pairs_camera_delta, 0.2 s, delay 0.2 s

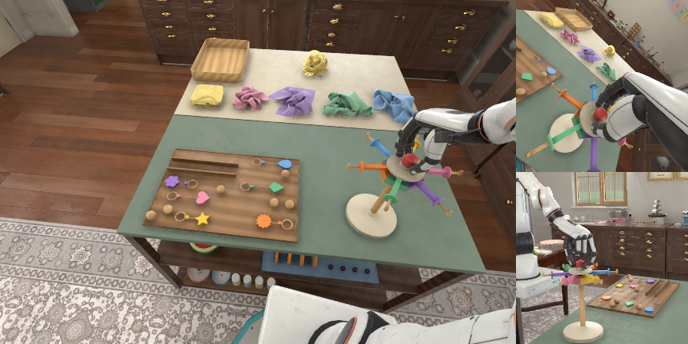R 397 -32 660, 1 61 79, -4 -79 61, 38, tips 22 37 176, 34 96 178, 8 96 178, -14 57 94, -30 55 85. Base. Camera 1588, 0 -62 -79

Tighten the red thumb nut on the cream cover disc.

position x=+2 y=-1 z=+0 rotation rx=+0.1 ry=-20.3 rz=-25.9 grip=+1 thumb thumb_x=+0 thumb_y=+0 thumb_z=+0 index index_x=+0 index_y=+0 index_z=+0 middle middle_x=+0 middle_y=+0 middle_z=+0 ring ring_x=+0 ring_y=+0 ring_z=+0 little little_x=-1 little_y=+1 little_z=-1 | base forward=+0 left=+0 turn_left=+0.0
